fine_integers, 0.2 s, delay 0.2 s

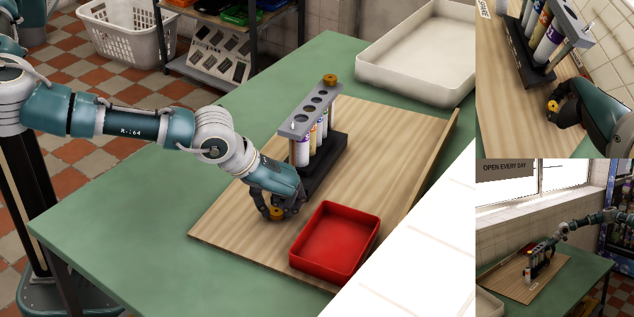R 568 -451 28, -1 0 -100, 99 14 -1, 20, tips 15 30 124, 23 65 125, 7 65 124, -10 43 56, -22 42 51. Base. Camera 530 -1219 748, -3 79 -61, 100 -1 -5
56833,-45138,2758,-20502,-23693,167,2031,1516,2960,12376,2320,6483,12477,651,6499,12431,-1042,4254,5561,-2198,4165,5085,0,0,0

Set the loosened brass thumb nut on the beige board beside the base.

56820,-45102,2612,-20593,-23597,153,2420,1515,2817,12379,2322,6631,12450,651,6645,12413,-1019,4244,5568,-2124,4078,5147,1,-1,2
